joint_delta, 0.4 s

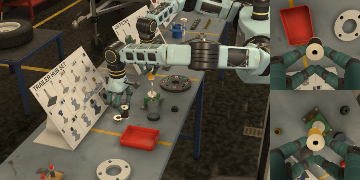R joints 108 12 -108 77 110 -81 -70, 508 -16 174, 0 -1 -100, -65 76 -1, 22, tips 19 -18 130, 19 20 130, -19 5 125, -19 -5 125. L joints 115 40 -124 67 -66 82 89, 578 314 191, 0 0 -100, 36 93 0, 22, tips 18 19 130, 19 -20 131, -19 -5 125, -19 5 125. Torso joints 724. Base. Camera 340 1418 904, 14 -86 -50, -99 -14 -4

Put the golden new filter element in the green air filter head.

R497485506496502499493485t500524489i500463480m500481488r500519488 L500500500500500500500485t500475489i500538478m500519487r500481487 B500500500
